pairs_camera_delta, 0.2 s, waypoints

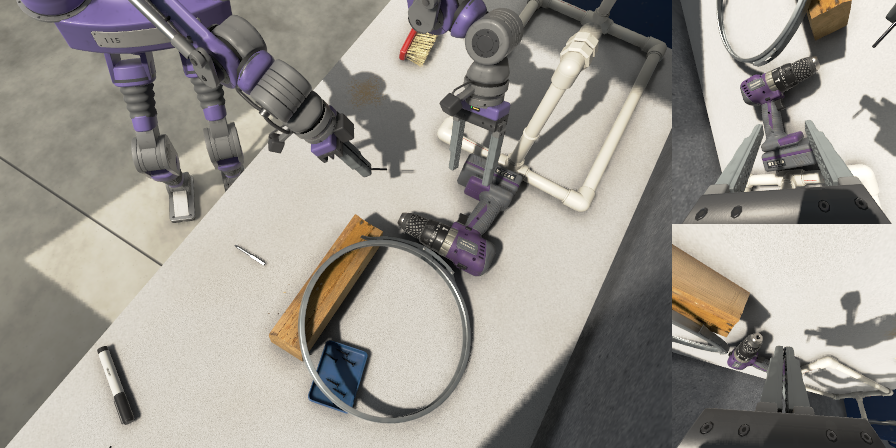R 51 -101 970, 55 40 73, 0 -88 47, 3. L 239 -96 956, 1 78 62, -69 -45 57, 60. Camera 927, 3 -45 -89

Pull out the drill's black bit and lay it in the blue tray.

R: position x=-3 y=-16 z=-14 rotation rx=-0.4 ry=-3.8 rz=-7.0 grip=-3 | L: position x=-30 y=-15 z=-10 rotation rx=+0.6 ry=+0.1 rz=+8.9
